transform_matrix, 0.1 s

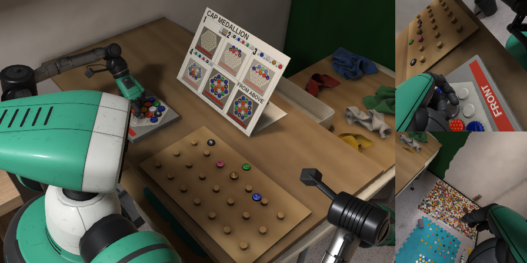R 409 -422 1225, 0 0 -100, 100 0 0, 96, tips 15 -12 123, 21 106 124, 4 106 125, -13 107 122, -28 104 102. L 392 476 896, 0 2 -100, -12 99 2, 23, tips 16 -20 107, 16 -73 108, 7 -43 72, -10 -42 62, -21 -39 56. Base. Camera -70 -586 1914, 41 58 -70, 82 -57 0
right matrix: 0.000 1.000 0.003 0.409 1.000 0.000 0.002 -0.422 0.002 0.003 -1.000 1.225; gripper: 0.096; thumb: 0.015 -0.012 0.123; index: 0.021 0.106 0.124; middle: 0.004 0.106 0.125; ring: -0.013 0.107 0.122; little: -0.028 0.104 0.102
left matrix: -0.993 -0.119 0.002 0.392 -0.119 0.993 0.018 0.476 -0.004 0.017 -1.000 0.896; gripper: 0.023; thumb: 0.016 -0.020 0.107; index: 0.016 -0.073 0.108; middle: 0.007 -0.043 0.072; ring: -0.010 -0.042 0.062; little: -0.021 -0.039 0.056
base: 0.000 0.000 0.000

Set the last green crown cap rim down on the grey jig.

right matrix: 0.000 1.000 0.002 0.409 1.000 0.000 0.002 -0.422 0.002 0.002 -1.000 1.225
left matrix: -0.989 -0.145 0.002 0.410 -0.145 0.989 0.018 0.435 -0.004 0.017 -1.000 0.896; gripper: 0.024; index: 0.016 -0.073 0.107; middle: 0.006 -0.043 0.074; ring: -0.010 -0.043 0.063; little: -0.021 -0.039 0.058
